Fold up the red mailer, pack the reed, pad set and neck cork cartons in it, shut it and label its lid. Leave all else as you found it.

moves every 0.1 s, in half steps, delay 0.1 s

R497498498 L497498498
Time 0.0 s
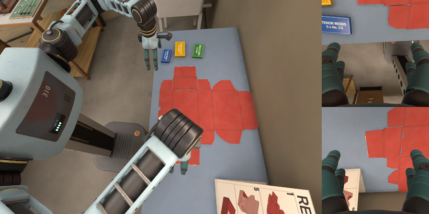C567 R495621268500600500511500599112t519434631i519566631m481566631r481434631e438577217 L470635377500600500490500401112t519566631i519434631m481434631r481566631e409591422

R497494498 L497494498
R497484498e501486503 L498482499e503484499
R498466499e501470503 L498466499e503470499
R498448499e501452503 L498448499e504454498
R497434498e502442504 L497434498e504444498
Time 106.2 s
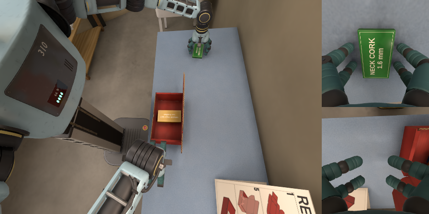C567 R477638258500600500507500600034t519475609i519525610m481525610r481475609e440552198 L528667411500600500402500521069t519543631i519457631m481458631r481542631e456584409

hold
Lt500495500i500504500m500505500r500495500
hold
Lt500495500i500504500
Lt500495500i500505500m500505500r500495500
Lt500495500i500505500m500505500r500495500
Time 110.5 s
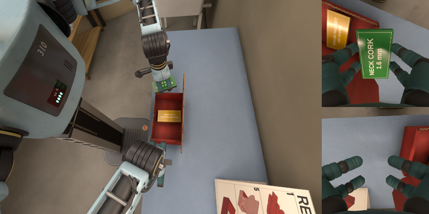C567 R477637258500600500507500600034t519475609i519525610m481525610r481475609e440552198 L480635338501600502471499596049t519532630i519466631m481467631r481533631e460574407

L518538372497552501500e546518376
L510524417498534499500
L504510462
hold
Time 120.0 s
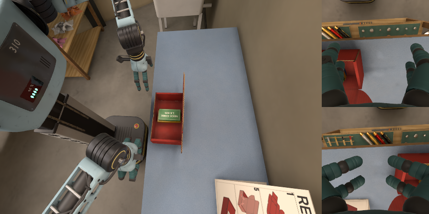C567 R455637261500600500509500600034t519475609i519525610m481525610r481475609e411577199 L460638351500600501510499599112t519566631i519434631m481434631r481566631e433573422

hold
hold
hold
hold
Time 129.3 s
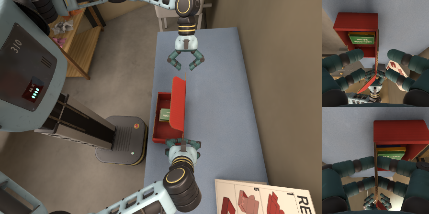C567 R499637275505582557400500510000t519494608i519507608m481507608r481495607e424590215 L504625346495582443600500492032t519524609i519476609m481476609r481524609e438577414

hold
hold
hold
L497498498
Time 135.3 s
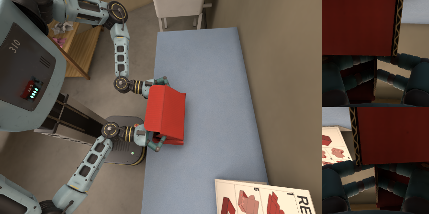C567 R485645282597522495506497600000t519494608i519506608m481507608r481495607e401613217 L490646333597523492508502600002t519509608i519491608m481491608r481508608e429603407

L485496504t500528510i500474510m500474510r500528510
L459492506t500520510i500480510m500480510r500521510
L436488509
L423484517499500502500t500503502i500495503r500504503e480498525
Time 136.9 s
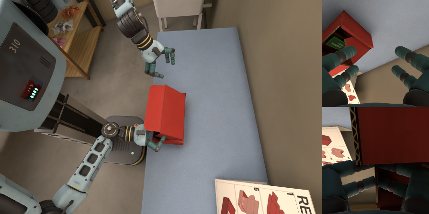C567 R485645282597522495506497600000t519494608i519506608m481507608r481495607e401613217 L485625349538591483569485571057t519537619i519464619m481463619r481536619e430564426

L505466368528584544500
L503476354522582539500e587484330
L501484350518578534500
L499488349513574531500
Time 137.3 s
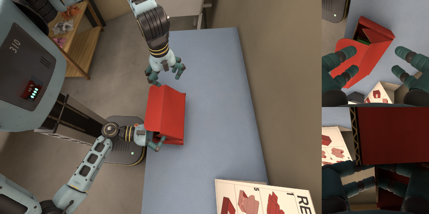C567 R485645282597522495506497600000t519494608i519506608m481507608r481495607e401613217 L486619330505600492596498530057t519537619i519464619m481463619r481536619e447559402

L493496350510560524500
L488504351506540516500
L487510377503522507500
L490510423
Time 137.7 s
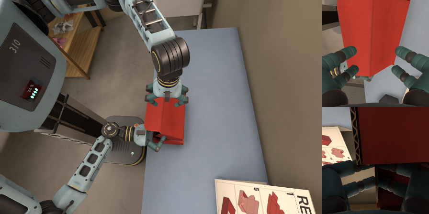C567 R485645282597522495506497600000t519494608i519506608m481507608r481495607e401613217 L485618306486599500599514494057t519537619i519464619m481463619r481536619e453560371

hold
L499502494499500497500
hold
R499502502
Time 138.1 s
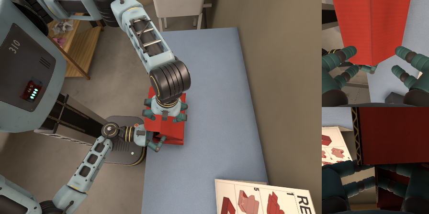C567 R485645282597522495506497600000t519494608i519506608m481507608r481495607e401613217 L484619296486599502598515490057t519537619i519464619m481463619r481536619e452562361

L497502501
L486516503e501500506
L472534505500502500500
L464548507
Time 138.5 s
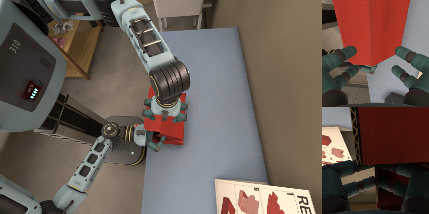C567 R485645282597522495506497600000t519494608i519506608m481507608r481495607e401613217 L484619296486599502599514490057t519537619i519464619m481463619r481536619e452562361

L462554506
L472548505500502500500
Rm500483482r500513489 L482540505
L491524503
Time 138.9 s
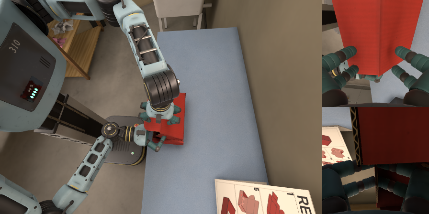C567 R485645282597522495506497600000t519494608i519506608m481507608r481495607e401613217 L479627296486599502598514489057t519537619i519464619m481463619r481536619e452565364

L496512502
hold
hold
hold
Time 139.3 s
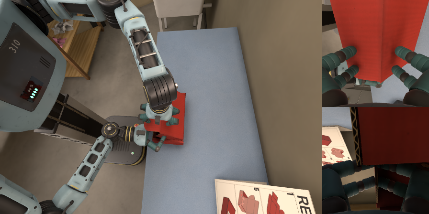C567 R485645282597522495506497600000t519494608i519506608m481507608r481495607e401613217 L477631297486599502598514489057t519537619i519464619m481463619r481536619e452566364

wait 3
L498500503
Lm500501500
hold
hold
Rt500508494i500487488m500487487r500510492
Rt500503498i500495496m500495496r500504497
R498502499t500499500i500501500m500501500r500499500
Rt500497500i500503500m500503500r500497500
Rt500495500i500505500m500505500r500495500
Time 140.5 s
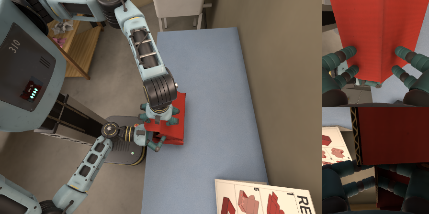C567 R485645282597522495506497600000t519493608i519507608m481508608r481494607e401613217 L477631297486599502598514489057t519537619i519464619m481464619r481536619e452566365

Rt500485500i500517500m500517501r500482501
Rt500473508i500528509m500531510r500471510
Rt500475510i500525511m500524511r500473512
Rt500485509m500516509r500482510
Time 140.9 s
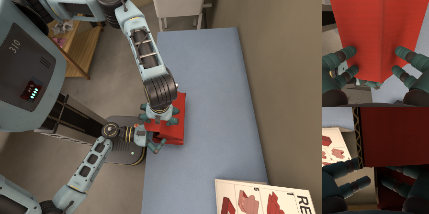C567 R485646282597522495506497600016t519484609i519516609m481517609r481485608e401613217 L478631297486599502598514489057t519537619i519464619m481464619r481536619e452566365

Rt500493505i500508505
Rm500502502
hold
hold
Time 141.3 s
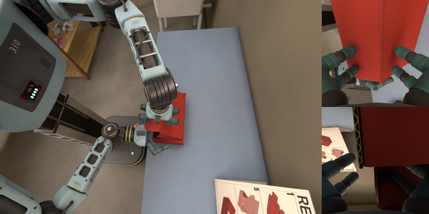C567 R485646282597522495506497600060t519462620i519538620m481538620r481462620e401613217 L477631297486599502598514489057t519537619i519464619m481464619r481536619e452566365

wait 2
R498498499
R494498498
R473494501e497496491
R450490502
R431486501
R426486495501500503500
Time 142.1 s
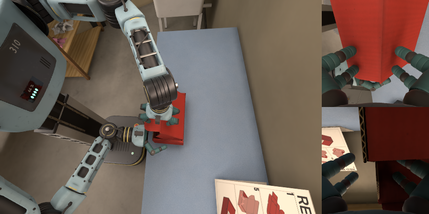C567 R482645281597522495506497600060t519462620i519538620m481538620r481462620e400613216 L478631297486599502598514489057t519537619i519464619m481464619r481536619e452566365

R437488464505496511500
R453492434511492522500
R473496419522480539500 Lm500499500
R486498425529470554500
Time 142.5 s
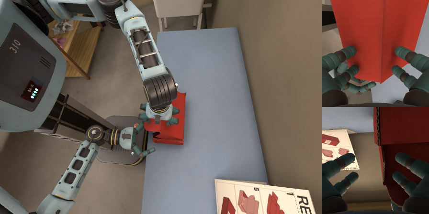C567 R471644277596527498504495600060t519462620i519538620m481538620r481462620e394609209 L477631297486599502598514489057t519537619i519464619m481464619r481536619e452566365

R497498447535460565500
R503498471538456572500
R511494488537460569500
R516494499536464564500
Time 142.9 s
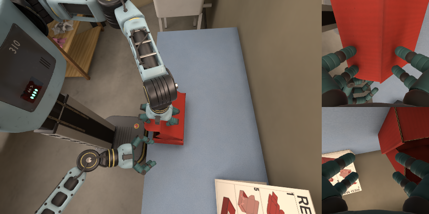C567 R470645267580556522490477597060t519462620i519538620m481538620r481462620e389588194 L477631297486599502598514489057t519537619i519464619m481463619r481536619e452566365

R525496503533472561500
R536506508531478565500e569472513 Li500499500
R546514517528484572500
R558526528522488581500
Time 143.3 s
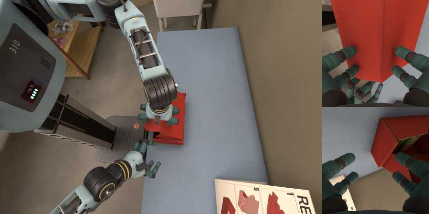C567 R472646267550574545487455588060t519462620i519538620m481538620r481462620e394579192 L477631297486599502598514489057t519537619i519464619m481463619r481536619e452566365

R562530537518492587500
R548522536514496568500
R525508527509498540500 Lm500501500
hold
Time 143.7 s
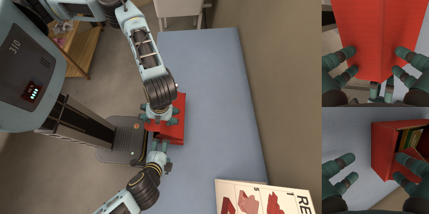C567 R481652271512582556505443582060t519462620i519538620m481538620r481462620e413582201 L478631297486599502598514489057t519537619i519463619m481463619r481536619e452566365

hold
hold
hold
R502516504500498500500
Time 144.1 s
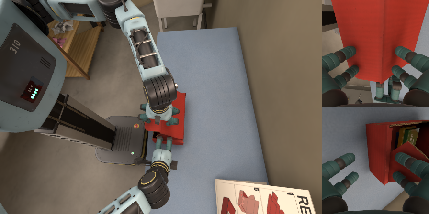C567 R482652272507582557509442581059t519462620i519538620m481538620r481462620e415583204 L477631297486599502598514489057t519537619i519463619m481464619r481536619e452566365

R505530506
R504538505500496500500
R502534504i500501500 L498500503
R501522503 L492510504498498492500
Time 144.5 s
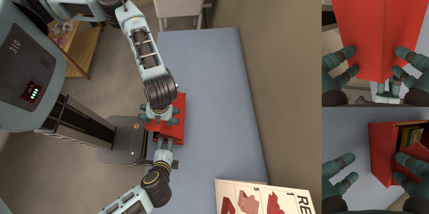C567 R483655273506581558509442581059t519462620i519537620m481538620r481462620e416585205 L477631297486599502598514489057t519537619i519463619m481464619r481536619e452566365

L485522507497496483500m500500501
L485534507496496473500
Ri500500501 L491538506497498466500e502498526
L501538503497500466500e501494516
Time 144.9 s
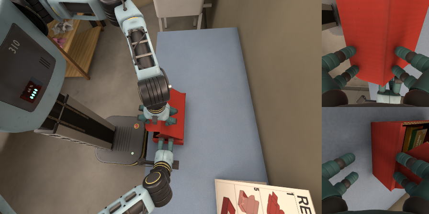C567 R483657273506581558507441581060t519462620i519539620m481539620r481462620e417587206 L476634297493600501599507490057t519537619i519463619m481464619r481536619e453567368

R498506503 L509538501497500466500
L519536501497500476500
Ri500499501m500498501 L526532501499500484500
L526530501498500492500i500501500m500501500
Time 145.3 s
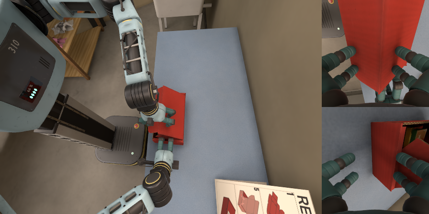C567 R483657273506581558507441581061t519462620i519539620m481539620r481462620e417587206 L477639297510599499599490490058t519537619i519463619m481463619r481536619e453566370

L521530502500500490500
L506530502498500482500m500501499
Ri500498501 L492530504498500472500
Rm500497500 L478528504496500473500m500502499
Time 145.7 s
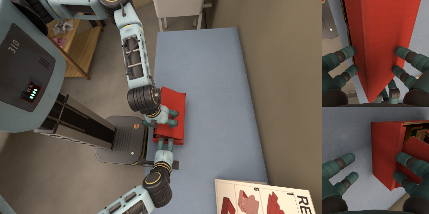C567 R483657273506581559508441581061t519462620i519539620m481539620r481462620e417587206 L481644297518598498598482490058t519537619i519463619m481463619r481536619e453568369

L469526506496500481500
Ri500498501m500497500 L465526505499500494500t500499500
L462524506501500503500
Ri500497501m500496501 L462526506501500513500
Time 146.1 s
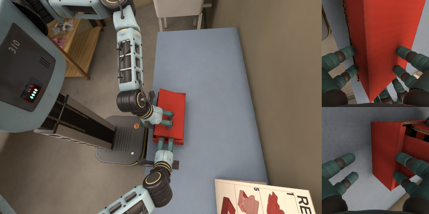C567 R483657273506581559507441580061t519462620i519539620m481539620r481462620e417587206 L478648297530595497595470491059t519538619i519463619m481464619r481538619e453568370

L466524503502500518500t500498499m500500501r500497499
L473524504503500521500t500497499
L481520504501500523500m500499500
Rm500496500 L488514504
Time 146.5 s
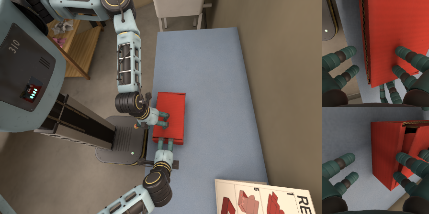C567 R483657273506581559507441581061t519462620i519539620m481539620r481462620e417587206 L473652298524597497597476491057t519537619i519464619m481464619r481537619e453571370

hold
Rm500495500 L496504502r500498500
L496502502501500503500
Ri500496500
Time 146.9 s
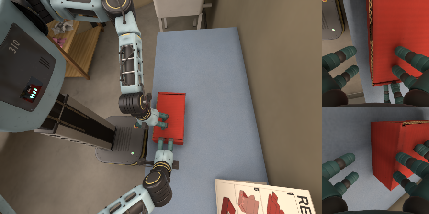C567 R483657273506581559507441580061t519462620i519539620m481539620r481462620e417587206 L471654298517599498598483491056t519536618i519464619m481463619r481537619e452572370

L499502502
L499502502t500499501
R498498496 L499490502
R497482486m500495500 L498468503e503478502
R495464475494504501500 L506446509r500500501
R491450467494510498500e480462469 L517432521t500501500r500501500
